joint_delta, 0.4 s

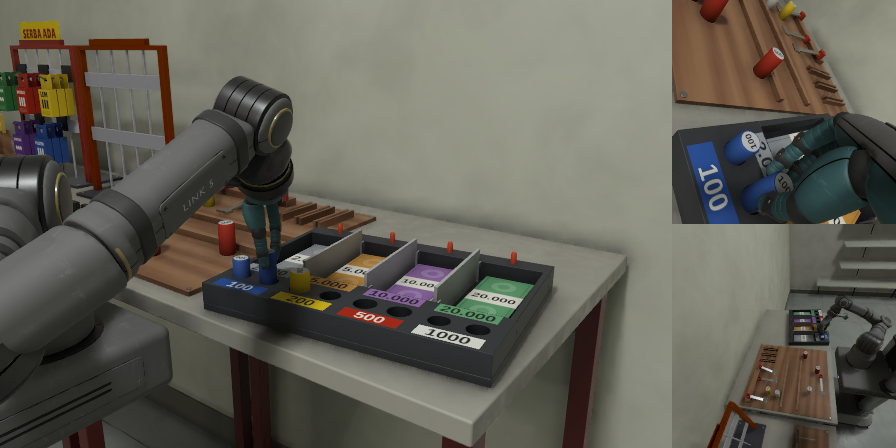R joints 131 101 114 134 -61 81 -31, 278 -160 67, 3 1 -100, 80 60 3, 15, tips 12 28 105, 19 55 106, 2 56 107. Torso joints 441. Base. Camera -235 -670 324, 76 59 -29, 61 -79 -1

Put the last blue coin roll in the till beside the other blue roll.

R509508478509484490493486t500512496i499495499m501494498 B500500500
